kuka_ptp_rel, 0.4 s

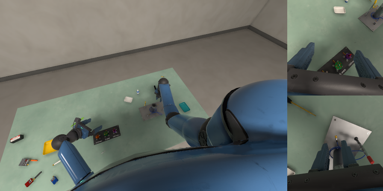R joints 16 21 67 1 -90 -137, 539 -339 99, -2 3 -100, -85 -52 0, 30. L joints 25 -10 110 46 -85 108, 453 212 201, 49 -56 -67, -76 -65 0, 94. Torso joints 830. Base. Camera 97 -24 944, 52 -19 -83, -34 -94 0

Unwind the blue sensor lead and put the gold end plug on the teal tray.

R: PTP_REL {A1 -0.31, A2 0.91, A3 -8.56, A4 -0.04, A5 7.81, A6 -0.13}
R: GRIP(27.3)
